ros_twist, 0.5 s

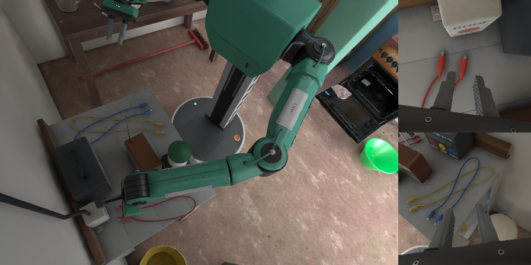R 442 -334 279, 64 30 -71, 42 -91 1, 30. L 798 80 70, 19 -16 -97, -63 -77 0, 26. Base. Camera 833 242 923, -44 -16 -88, -63 76 18

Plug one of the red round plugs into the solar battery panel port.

right_twist: {linear: {x: 0.000, y: 0.000, z: 0.000}, angular: {x: 0.00, y: 0.00, z: 0.00}}
right_gripper: {position: 0.030}
left_twist: {linear: {x: 0.018, y: -0.009, z: -0.085}, angular: {x: 0.00, y: -0.01, z: 0.02}}
left_gripper: {position: 0.026}
cmd_vel: {linear: {x: 0.000, y: 0.000}, angular: {z: 0.000}}
